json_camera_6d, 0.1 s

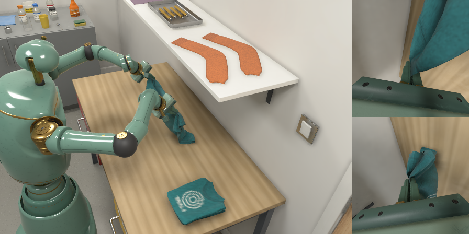R -5 -26 1505, 53 24 81, -66 72 21, 4. L -130 -215 1729, 55 25 80, -65 72 22, 3. Base. Camera 1142, 3 -78 -62
{"right": {"position": [-0.005, -0.026, 1.505], "rotation": [0.537, 0.645, -0.543, -0.655, 0.725, 0.213], "gripper": 0.004}, "left": {"position": [-0.130, -0.215, 1.729], "rotation": [0.521, 0.642, -0.563, -0.654, 0.724, 0.221], "gripper": 0.003}, "base": [0.000, 0.000, 0.000]}

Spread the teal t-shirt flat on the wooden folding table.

{"right": {"position": [-0.034, 0.006, 1.510], "rotation": [0.525, 0.656, -0.542, -0.688, 0.702, 0.184], "gripper": 0.001}, "left": {"position": [-0.161, -0.186, 1.738], "rotation": [0.524, 0.653, -0.547, -0.686, 0.704, 0.183], "gripper": 0.000}, "base": [0.000, 0.000, 0.000]}
